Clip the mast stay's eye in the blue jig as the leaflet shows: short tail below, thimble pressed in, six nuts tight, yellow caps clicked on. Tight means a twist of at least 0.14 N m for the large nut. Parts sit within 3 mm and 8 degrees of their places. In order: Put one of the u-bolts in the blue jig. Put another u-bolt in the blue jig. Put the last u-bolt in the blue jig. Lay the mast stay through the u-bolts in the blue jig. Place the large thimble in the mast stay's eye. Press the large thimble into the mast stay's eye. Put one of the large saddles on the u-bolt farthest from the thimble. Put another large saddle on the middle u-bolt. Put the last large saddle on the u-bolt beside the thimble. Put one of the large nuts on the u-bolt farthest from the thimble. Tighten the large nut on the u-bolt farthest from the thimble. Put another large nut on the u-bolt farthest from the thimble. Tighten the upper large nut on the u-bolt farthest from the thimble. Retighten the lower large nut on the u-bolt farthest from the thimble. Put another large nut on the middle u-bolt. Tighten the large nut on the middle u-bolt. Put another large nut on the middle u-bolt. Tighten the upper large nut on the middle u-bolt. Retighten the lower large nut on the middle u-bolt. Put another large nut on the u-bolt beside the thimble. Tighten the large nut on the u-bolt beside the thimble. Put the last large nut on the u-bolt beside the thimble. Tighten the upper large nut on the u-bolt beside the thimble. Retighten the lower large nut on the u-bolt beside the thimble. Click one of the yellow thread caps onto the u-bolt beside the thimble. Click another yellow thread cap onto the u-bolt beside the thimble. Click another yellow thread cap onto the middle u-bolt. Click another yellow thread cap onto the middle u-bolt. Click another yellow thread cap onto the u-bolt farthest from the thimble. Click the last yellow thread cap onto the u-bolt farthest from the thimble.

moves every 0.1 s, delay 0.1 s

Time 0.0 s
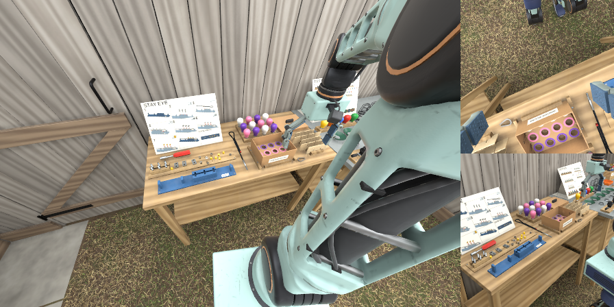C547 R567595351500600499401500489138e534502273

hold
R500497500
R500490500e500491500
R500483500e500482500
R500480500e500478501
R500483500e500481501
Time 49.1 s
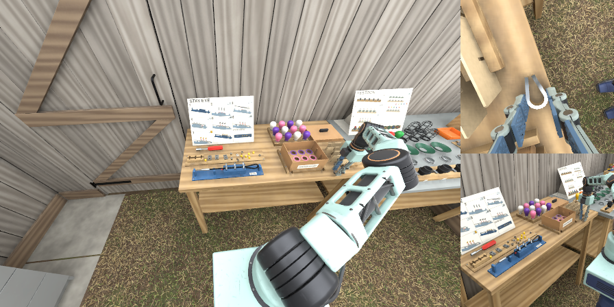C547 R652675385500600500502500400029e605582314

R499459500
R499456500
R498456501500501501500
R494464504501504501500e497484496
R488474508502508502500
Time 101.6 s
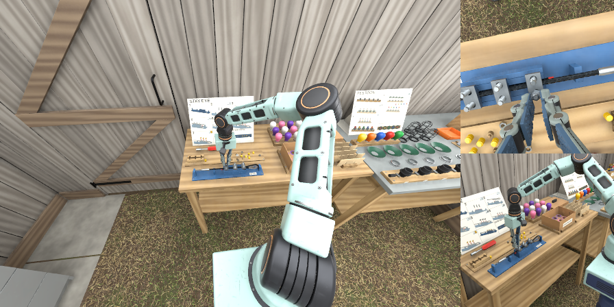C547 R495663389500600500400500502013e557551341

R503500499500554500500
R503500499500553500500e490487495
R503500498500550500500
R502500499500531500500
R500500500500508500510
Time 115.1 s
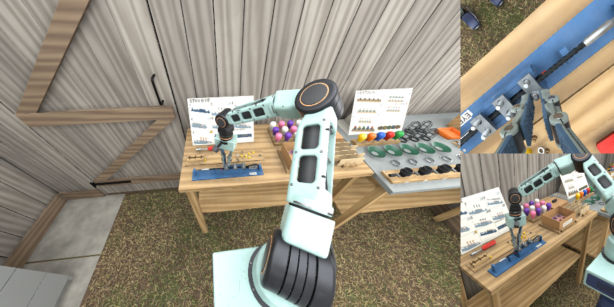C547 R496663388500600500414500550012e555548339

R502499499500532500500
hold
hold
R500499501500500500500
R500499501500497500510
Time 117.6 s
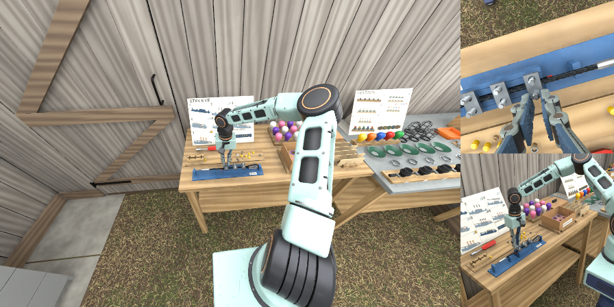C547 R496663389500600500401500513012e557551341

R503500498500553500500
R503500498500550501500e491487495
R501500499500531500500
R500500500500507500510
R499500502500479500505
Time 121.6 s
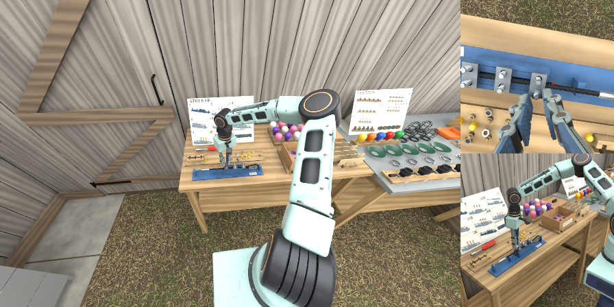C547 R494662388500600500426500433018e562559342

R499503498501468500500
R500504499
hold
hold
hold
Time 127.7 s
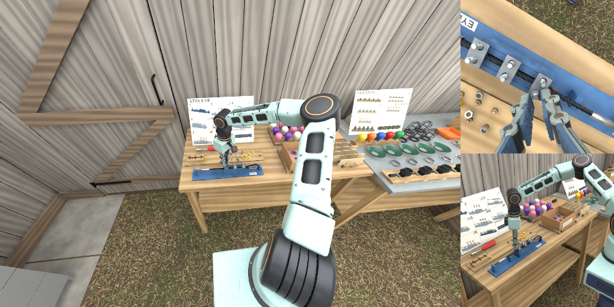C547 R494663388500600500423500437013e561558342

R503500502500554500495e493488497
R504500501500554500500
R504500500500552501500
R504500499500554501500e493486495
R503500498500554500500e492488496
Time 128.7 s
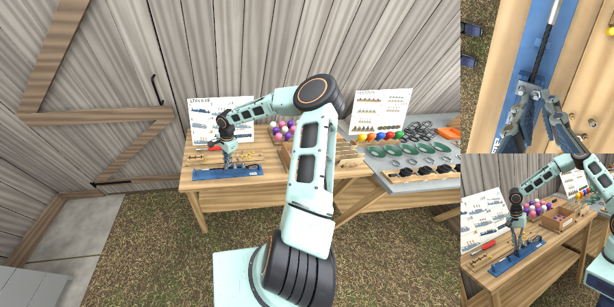C547 R497663388500600500434500575017e555547339

R497500502500448500500
R497500502500447500500e510516505
R496500500500446499500
R496500499500446499500e507514504
R496500499500447500500e508514504
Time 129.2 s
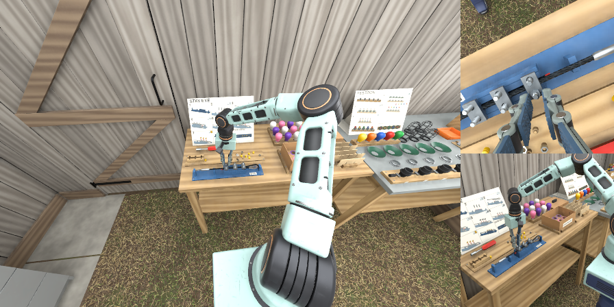C547 R495663389500600500401500487018e560556342

R497500499500447500500e508514503
R498500498501447500500
R497501497500449500500e506511502
R498500498500468499500
R500501500500494499491
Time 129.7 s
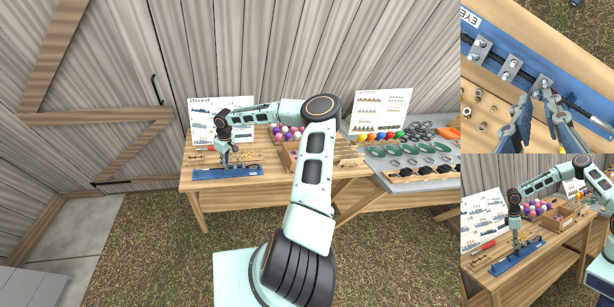C547 R493663388499600500448500414018e563561343

R501500501500521500500e499496499
R502500502500543501500
R503500503500552500500e495489497
R503500502500554500500
R503500501500553500500e494488497
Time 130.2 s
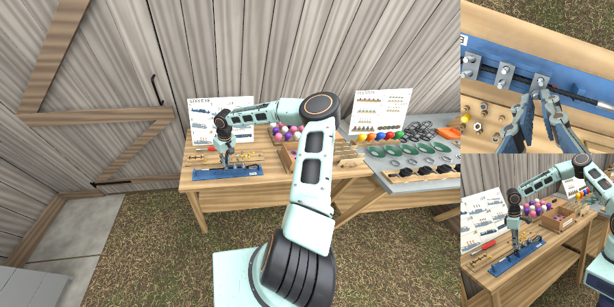C547 R494663389500600500411500454012e560557342

R504500501500553500500
R504500500500553501500
R503499499500553500500e493486495
R503499498500553500500
R502500498500549500500
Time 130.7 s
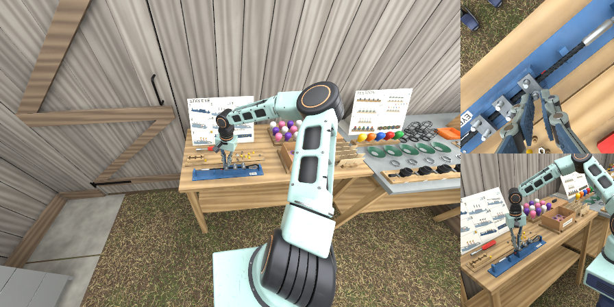C547 R496663388500600500414500551012e556549340

R502499499500531500500e494492497
R500499500500511500500
hold
hold
hold
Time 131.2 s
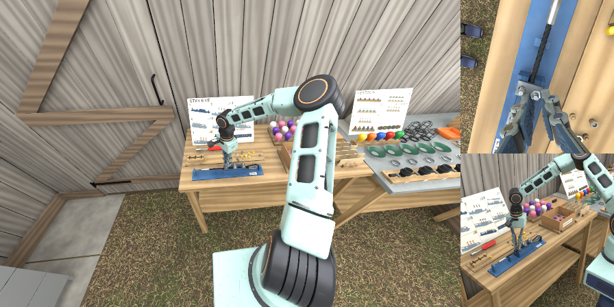C547 R497663388500600500439500579012e554547339

hold
R499499501500478500510
R498499502500455500505e510513504
R497501502500447500500
R497501501500446500500e510516505
R496500500500446500500
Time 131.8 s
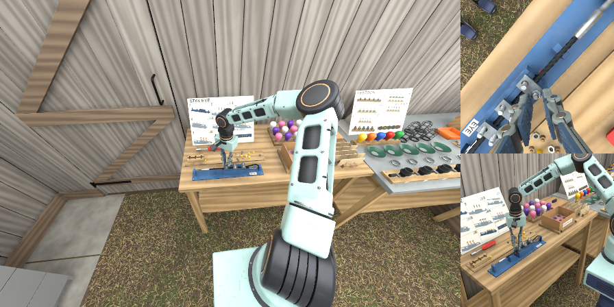C547 R496663389500600500407500537018e557551340

R496500500500447500500e508514504
R497500499501448499500e508514504
R497501498501446499500
R497501497500447500500
R498500497500450500500e506512502
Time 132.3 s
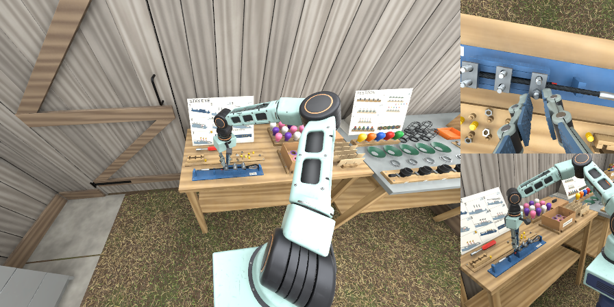C547 R494663388500600500426500433018e562560343

R499500498500469500500
R500500500500493500491
R500500502500520500500
R501500502500540500500e494493500
R503500502500548500500
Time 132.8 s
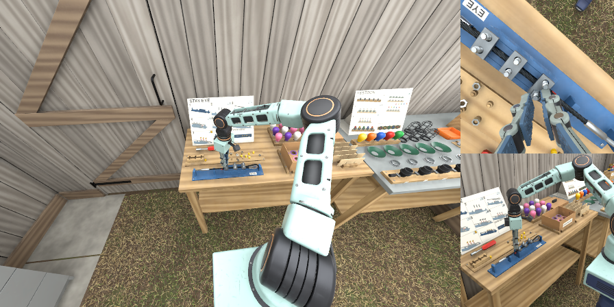C547 R494663388500600500437500422013e562560343

R503500502500549500500
R503500501500550500500e494489497
R503500501500549501500
R504500500500549501500
R503500500500546500500e493488497
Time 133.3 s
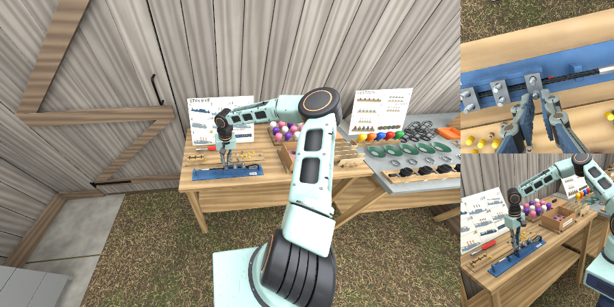C547 R495663389500600500400500503012e558553341

R502500500500529500500
R500500500500510500500
hold
R500500500500500500500
R500500500500500500510
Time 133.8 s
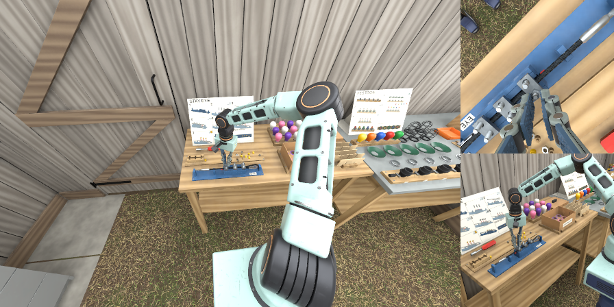C547 R496663389500600500407500538012e557552341

R500500500500500500506
hold
hold
hold
hold
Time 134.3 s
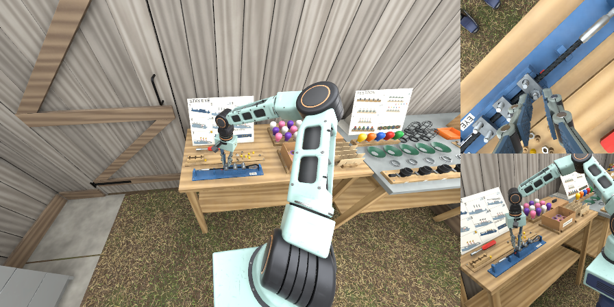C547 R496663389500600500407500538019e557552340

R500492500
R500484501
R503481503500497500500
R507484507500493500500
R513497513500489500500
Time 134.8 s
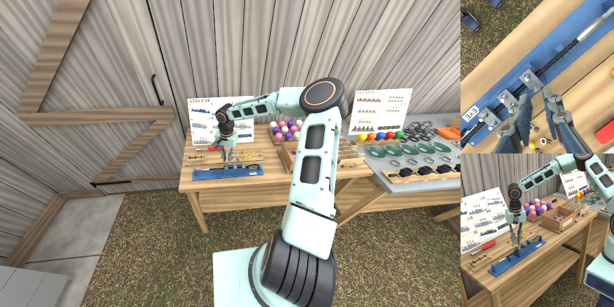C547 R497657390500600500406500535019e558549339

R518509518500485500500e512518505
R520516520500483500500
R520516521500483500500
R519515520500484500500
R518515519500484500500
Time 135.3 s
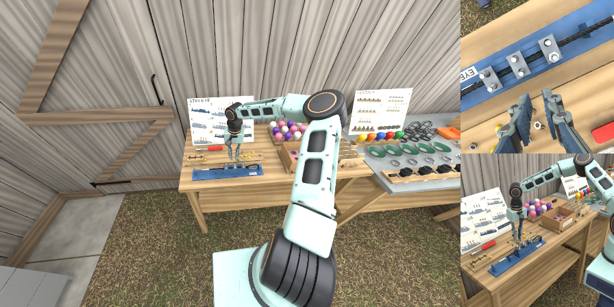C547 R507662400500600500400500507019e563557341

R516516516501487499500
R511516511501490499500
R505510505
hold
hold
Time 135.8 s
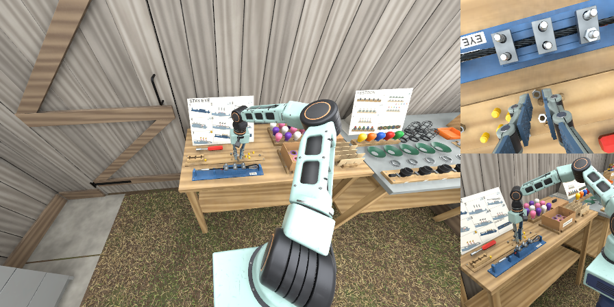C547 R513669406500600500401500488019e565564343

hold
R501509498
R501517495500501501500e505509501
R500517496e504510502
R501511499e501507502
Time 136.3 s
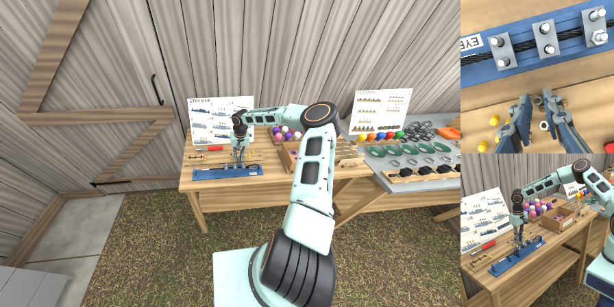C547 R513674404499600500401499489019e566566343

R500506500
hold
hold
R500500500500500500481
hold
hold
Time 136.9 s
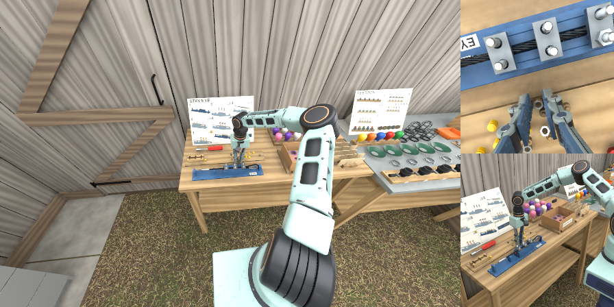C547 R513676404499600500401499489015e566568344

hold
hold
hold
R500489500
R498477498
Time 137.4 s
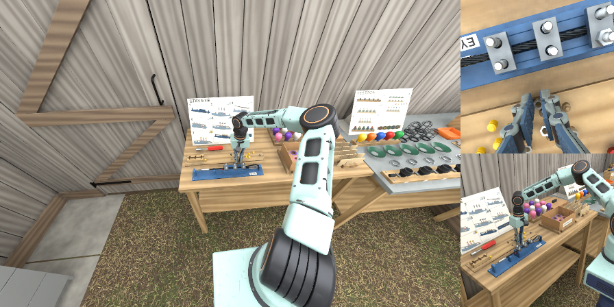C547 R513675404499600500401499489012e566567343

R490469489
R482468479e498476492
R475470471e496475491
R471472468e493476492
R470476468e491479493
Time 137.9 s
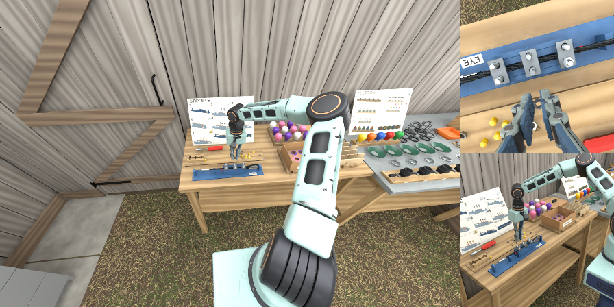C547 R504659394500600501401500489012e564553339

R473481471499501500500e491483495
R484497482
R494511493
R499512500
hold
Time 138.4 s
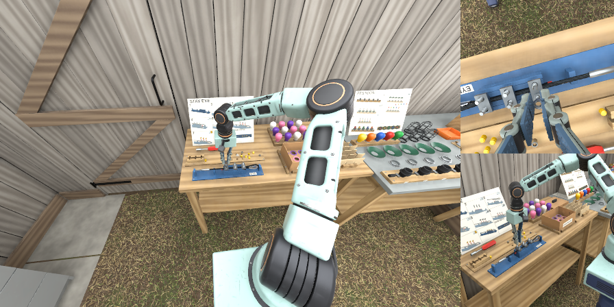C547 R495655384500600500400500490012e561550338

hold
hold
R501500497
R501501494
R501502491
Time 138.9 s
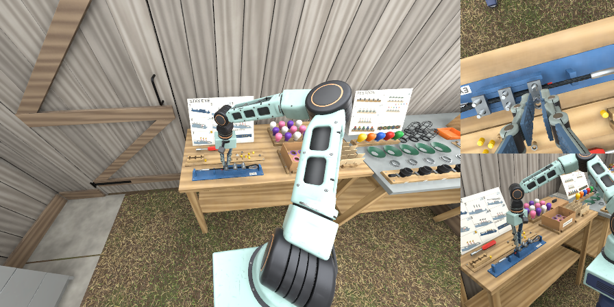C547 R495657384500600500400500490012e562550338

R502503489
R501505492
R501507497
R500507500
R500505501
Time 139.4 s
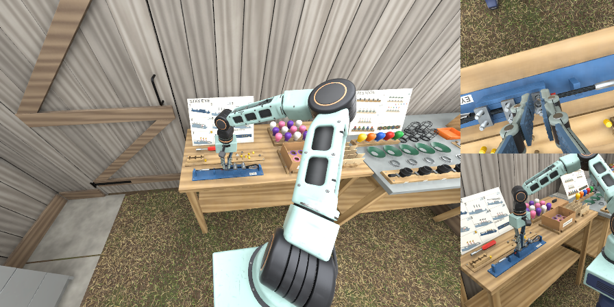C547 R496659380500600500400500490012e562549337

hold
hold
hold
R500502500500499499504
R500503500
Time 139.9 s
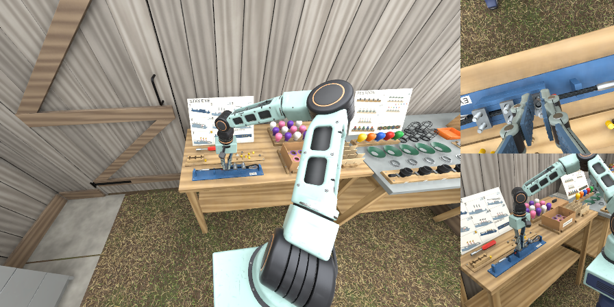C547 R496660380500600500401500490012e562550338

R500504500500500500500
R500504500500503501500e502504501
R499502500500519501500e498499500
R498500500500536500500
R497500500500544500500e488489498
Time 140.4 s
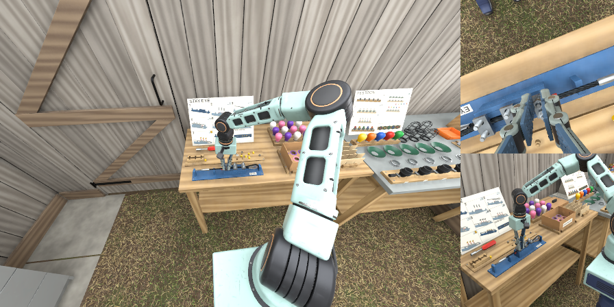C547 R495662380500600500401500517012e560548338

R497500501500544500500
R498500501500544501500e489491498
R498500502500541501500
R498500501500526501500
R499500500500506500510
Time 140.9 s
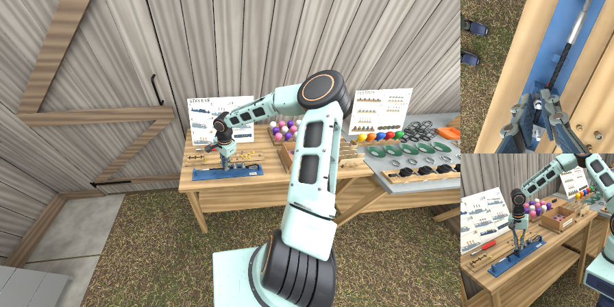C547 R494662381500600500438500578012e554544337

R500501499500479500505
R501501498500457500500e514512503
R504501498500447500500
R504501499500447500500e516514503
R503501499501447499500e515515503
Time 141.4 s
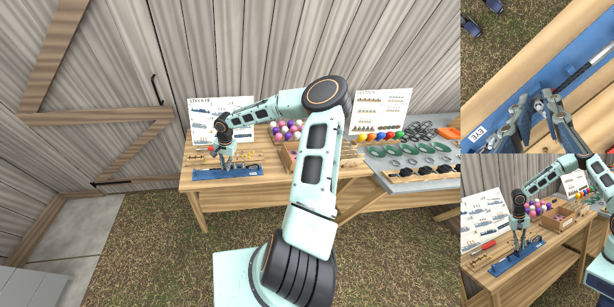C547 R495662380500600500402500518018e560549338

R504501500501446499500
R504500501500446500500e513515502
R504500502500447500500e511516503
R504501502500446499500e510515503
R502501502500450499500e508514503
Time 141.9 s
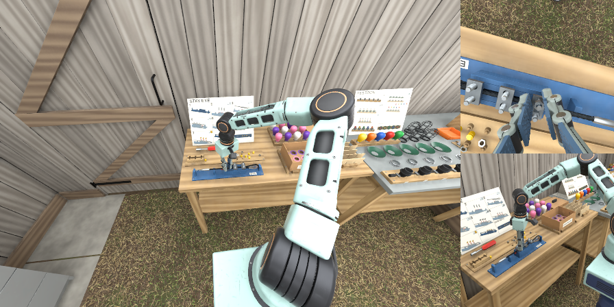C547 R497662380500600500433500425018e567557339

R501501502500469500500
R500501500500493500491
R499500499500521500500
R498500497500543500500e492488498
R497500497500552500500
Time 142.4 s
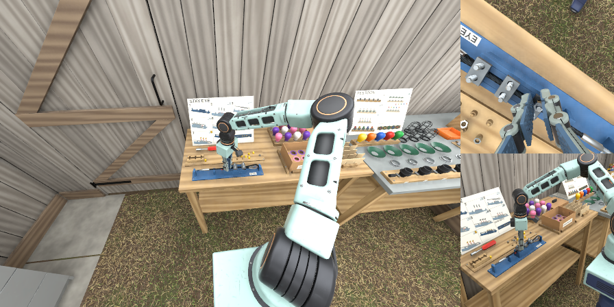C547 R497663380500600500436500423013e567558339

R497499498500553500500e490487498
R496499499500554501500
R496499500500554501500e488487498
R496499501500553501500e487487498
R496500501500553500500e486487498
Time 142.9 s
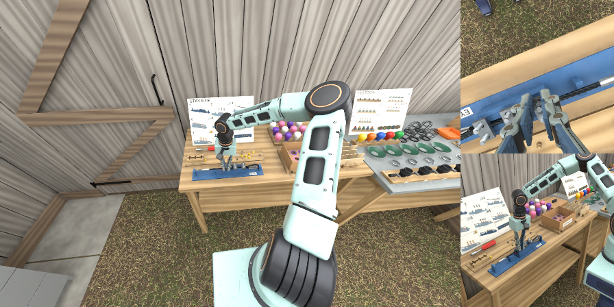C547 R495663380500600500401500513012e561550338

R496499502500553500500e485486497
R497499502500550501500e486487497
R498499502501530501500
R499499501501512500500
hold
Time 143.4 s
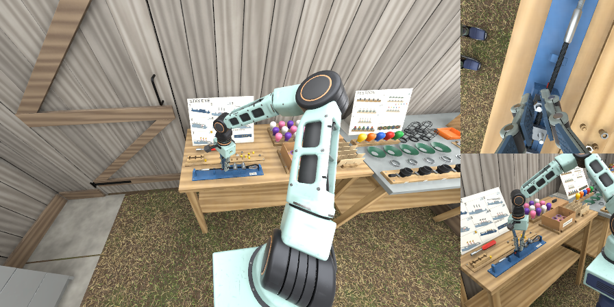C547 R494663380500600500439500579012e554544337

hold
R501499499500477500510e509506501
R502500498500454500505
R503500498500447500500e517513502
R504500498500447500500
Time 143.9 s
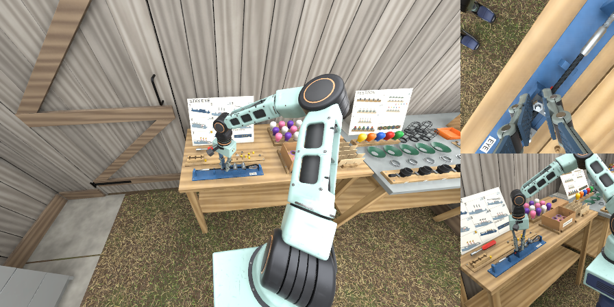C547 R495663380500600500407500536017e558548338

R505500499500447500500e516514501
R504501500500447500500e515515502
R504501501500447500500e513515502
R504500502500447499500e511514502
R503500502501446499500e510514502
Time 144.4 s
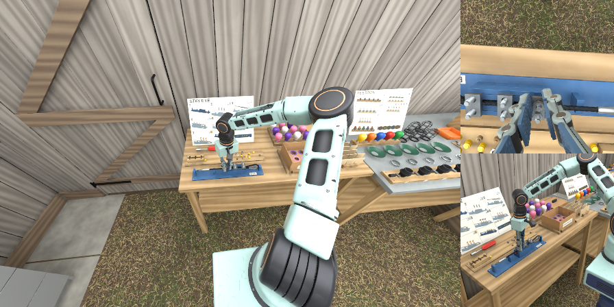C547 R497662380500600500419500441017e566555339

R502500503500450500500
R502501502500469500500
R500500500500492500492
R498500498500521500500e497496500
R498500498500543500500
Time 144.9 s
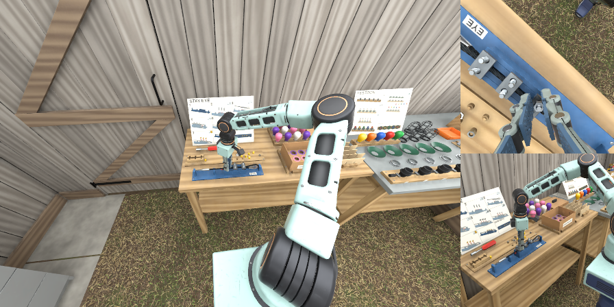C547 R497663380500600500443500418014e568558339

R497500498500551500500e490487498
R497500498500553500500
R496500499500553501494e489487498
R496500500500553501500e489488499
R496500501499554501504e487488499
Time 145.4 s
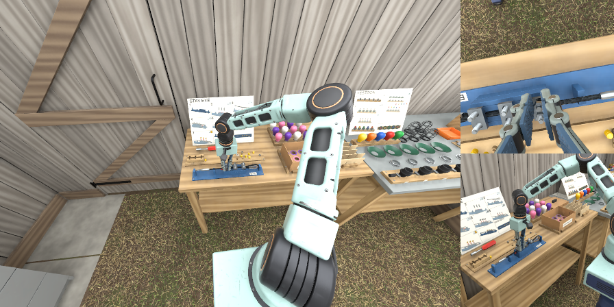C547 R496662380500600500400500493013e563552338

R496500501499553500500e486488498
R497500502500553500500e485487497
R497500502501549500500
R498500502501532500500
R499500501500508500510e500499500
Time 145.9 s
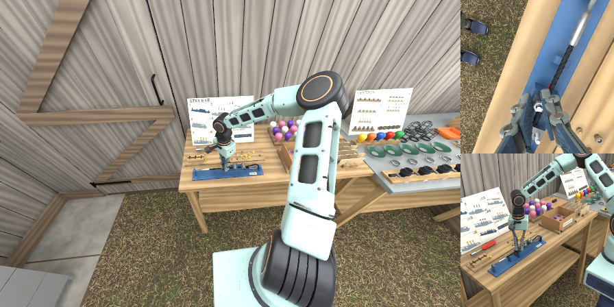C547 R494663380500600500436500576013e555545337

R501500499500479500505
R504500498500457500500e515511502
R504499498500447500500e518514502
R504500498500446500500e517514502
R503500499500447500500e514513502
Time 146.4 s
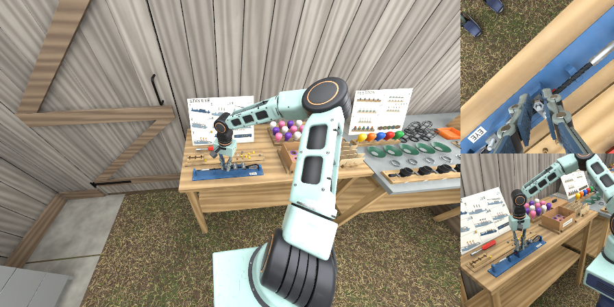C547 R495663380500600500401500517018e561550338

R503500500500447500500
R504500501500448499500e512514502
R504500502501447499500e512516502
R503501503500446500500e510515502
R502501503500451500500
